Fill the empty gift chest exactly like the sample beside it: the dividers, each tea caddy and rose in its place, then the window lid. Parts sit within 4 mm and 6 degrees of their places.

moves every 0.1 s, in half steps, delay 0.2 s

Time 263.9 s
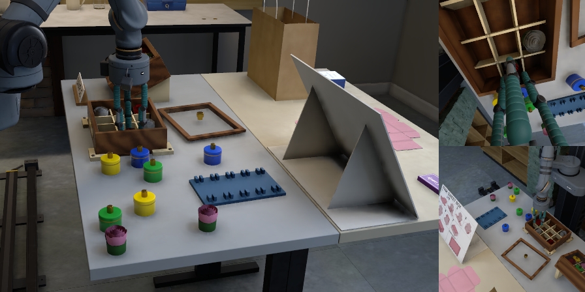C525 R448643573500600500567500574044e431521544

R500484500
R501464498
R502446496
R505438489499500502507
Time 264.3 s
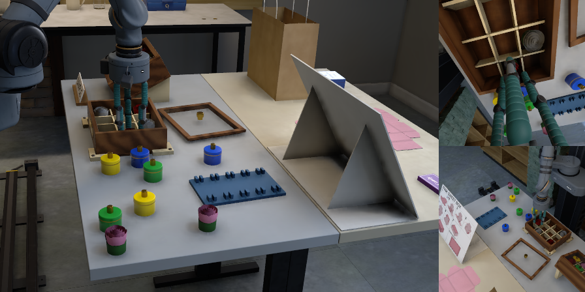C525 R448639572500600500567500574044e430518542

R520448467
R537468444500504500500
R547488424500508500500
R551504415498508499500
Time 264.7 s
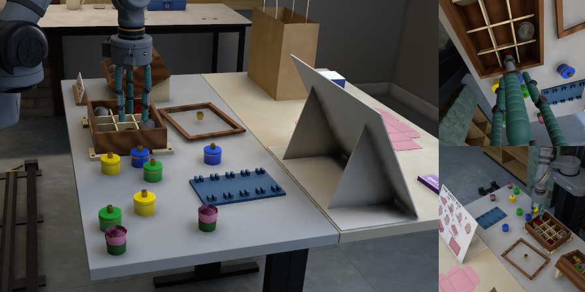C525 R452628565499600500568500573051e429512533

R554510412498508499500
R554512414498510499500
R553512412498510499500
R553512412498508499500
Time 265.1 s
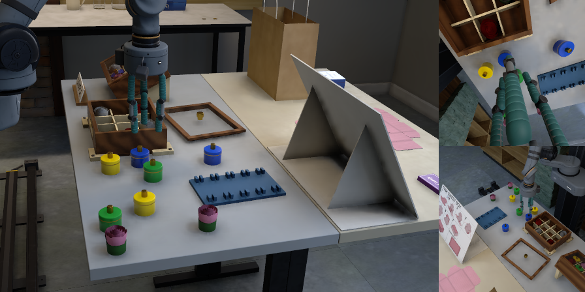C525 R464630547499600500573501569051e434512522

R554510412499508497500
R554510414499510497500
R552512413498510499500
R553512412498510499500e524524447
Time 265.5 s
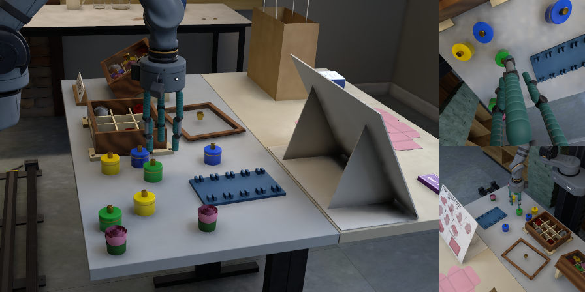C525 R475632527499600500577501564051e441514511

R554512412499508497500e524524447
R553512412499508497500e527524451
R554512414499510497500
R554510414499510497500
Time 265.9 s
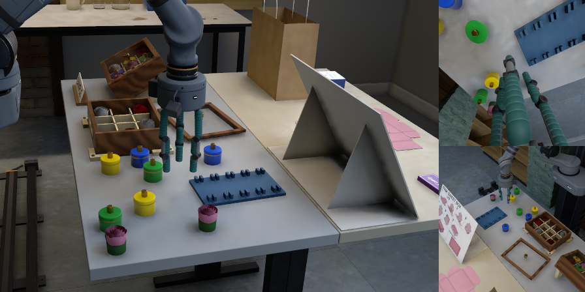C525 R487635507499600500581501558051e447519499

R550510417498508499500
R546510422498508499500
R538508442499506497500
R525506461499504497500
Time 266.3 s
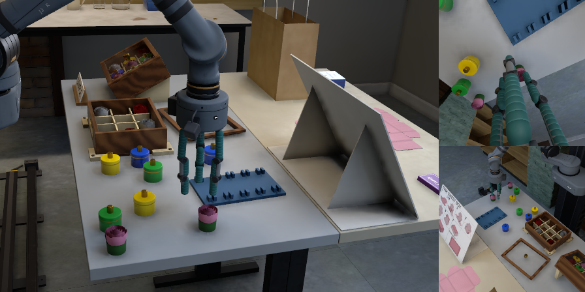C525 R498637489499600500585501552051e453525489

R512502481
hold
hold
hold
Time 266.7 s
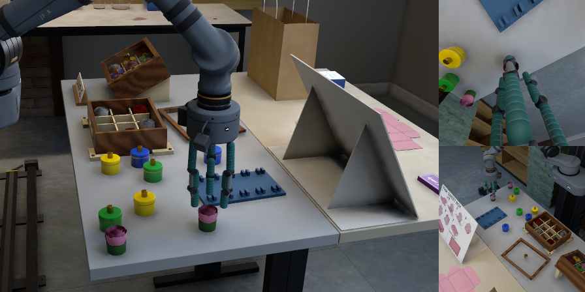C525 R501638484500600499586500551051e455528486

R498502499
R496506498
R496514500
R497522501
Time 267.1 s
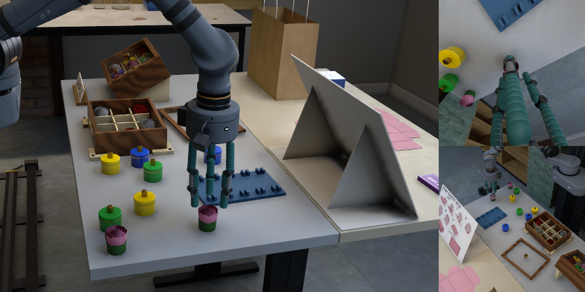C525 R501638484500600499586500551051e455528486

R500526500
R500526500
R500516500
hold
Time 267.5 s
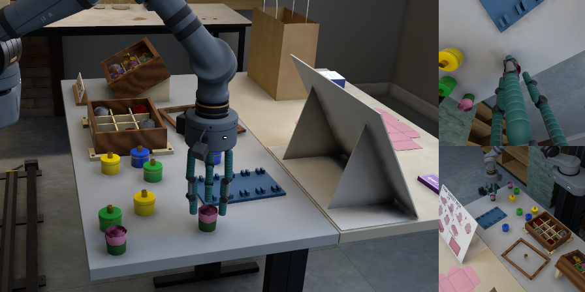C525 R500644484500600499586500551051e457531486

hold
R500500500500500500485
R500500500
hold
hold
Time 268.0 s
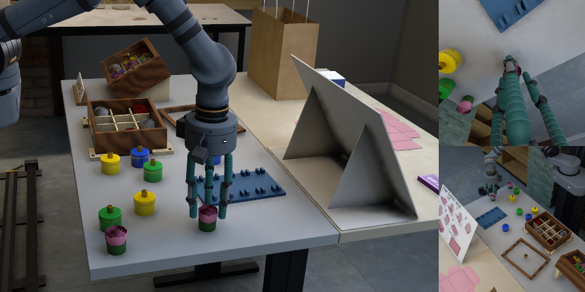C525 R500644484500600499586500551047e457531486

hold
hold
R500482500
R500462500
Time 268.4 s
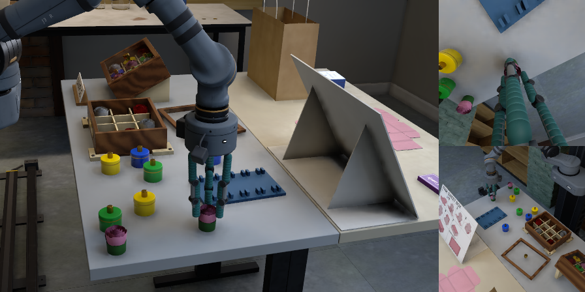C525 R500644484500600499586500551038e457531486

R500440500
R497426503
R489430517
R477444534499496502500
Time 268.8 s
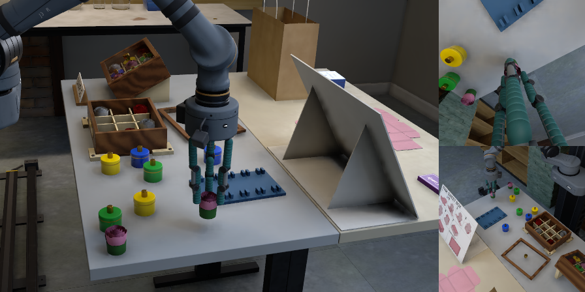C525 R500632484501600499586500551038e452524487

R461464557499488502500
R447482573500482500500
R442494582500480500500
R441500584501480503500
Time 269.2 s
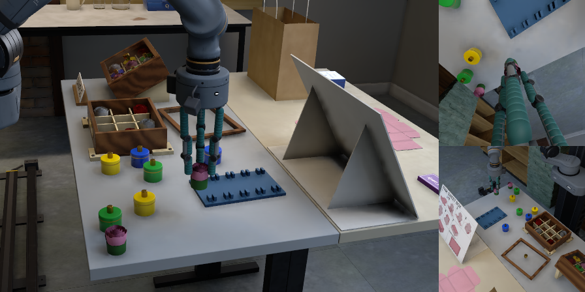C525 R492624495501600499582500558038e444515493

R442502582501480503500e469486537
R442502582501480503500e467488536
R439500583501480503500
R439500583501480503500
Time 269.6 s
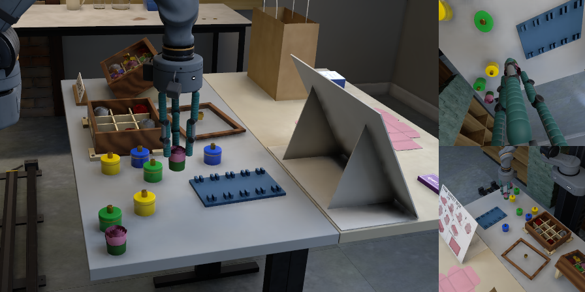C525 R479624514501600499572501570038e437511502

R441502584502480501500
R442500582502480501500
R440500581499480502500
R439502583499480502500
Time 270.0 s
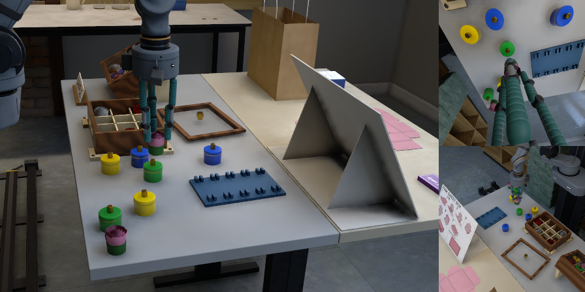C525 R466624532501600499560500580038e431508511

R441502584501478503500
R442500582501478503500
R440500581501480503500
R439502583502480501500
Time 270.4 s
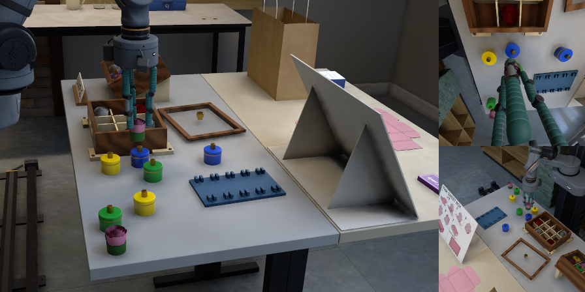C525 R453624550500600498546501589038e426507522

R439502583502480501500
R440500581501480503500e479510545
R443500578501480503500
R448502571502482501500
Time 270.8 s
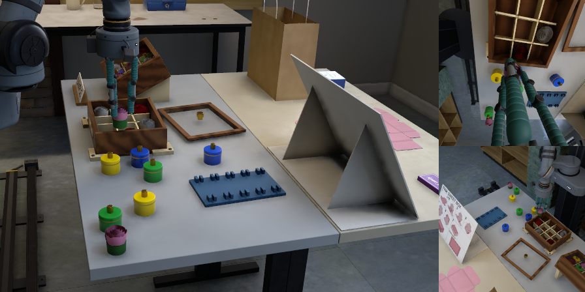C525 R440624569501600498532501595038e422508533

R461502557502486501500
R473500538501490503500
R486498518
hold
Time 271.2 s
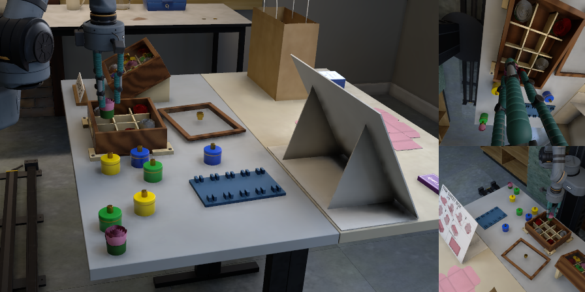C525 R431624581500600498521502598038e419510542

hold
hold
R502504501501500498500
R504506502
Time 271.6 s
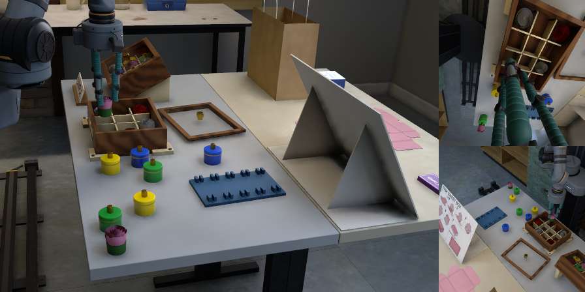C525 R431624582500600499521501598038e419510542

R502514501
R500524500
R501532498
R501536498
